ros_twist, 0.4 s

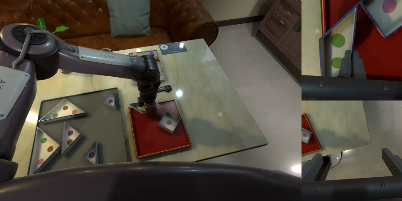R 457 -438 484, 0 0 -100, 0 -100 0, 110. L 448 -2 65, 0 0 -100, -98 -20 0, 2. Base. Camera 124 -4 696, 51 -1 -86, -2 -100 0

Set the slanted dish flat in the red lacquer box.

right_twist: {linear: {x: 0.000, y: 0.001, z: 0.000}, angular: {x: 0.00, y: 0.00, z: 0.00}}
right_gripper: {position: 0.110}
left_twist: {linear: {x: -0.003, y: -0.005, z: -0.065}, angular: {x: -0.08, y: 0.09, z: -0.01}}
left_gripper: {position: 0.000}
cmd_vel: {linear: {x: 0.000, y: 0.000}, angular: {z: 0.000}}
